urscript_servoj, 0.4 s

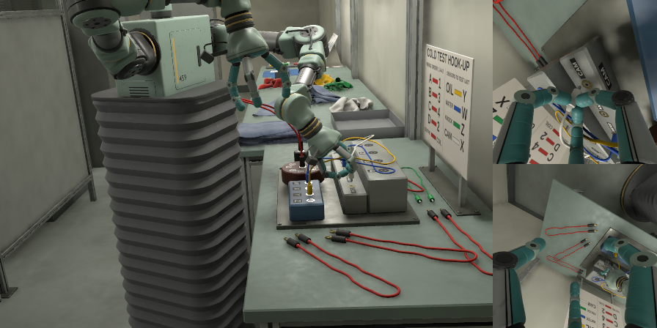R joints 127 54 -113 116 128 -99 -21, 476 -292 365, 26 -4 -97, -32 94 -13, 100, tips 0 -58 147, 50 29 147, -50 29 146. L joints 88 1 -119 89 82 -96 154, 577 9 110, 57 25 -78, -72 -32 -62, 9, tips 0 10 130, 12 -7 131, -13 -3 131. Torso joints 454. Base. Camera 971 -1270 561, -46 84 -29, 88 46 -8
servoj([2.2206, 0.9484, -1.9741, 2.0249, 2.2406, -1.7284, -0.3732]) # right
rq_move(76) # right
set_thumb([0.000, -0.058, 0.147]) # right
set_index([0.050, 0.029, 0.147]) # right
set_middle([-0.050, 0.029, 0.146]) # right
servoj([1.5422, 0.0097, -2.0832, 1.5531, 1.4281, -1.6695, 2.6963]) # left
rq_move(238) # left
set_thumb([0.000, 0.010, 0.130]) # left
set_index([0.012, -0.007, 0.131]) # left
set_middle([-0.013, -0.003, 0.131]) # left
set_torso([0.454])
set_base([0.000, 0.000, 0.0000])

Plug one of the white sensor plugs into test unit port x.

rq_move(75) # right
servoj([1.5313, 0.0337, -2.0697, 1.5530, 1.4360, -1.6381, 2.6540]) # left
rq_move(255) # left
set_thumb([0.000, 0.005, 0.127]) # left
set_index([0.000, 0.000, 0.123]) # left
set_middle([0.000, 0.000, 0.124]) # left
set_base([0.000, 0.000, 0.0003])
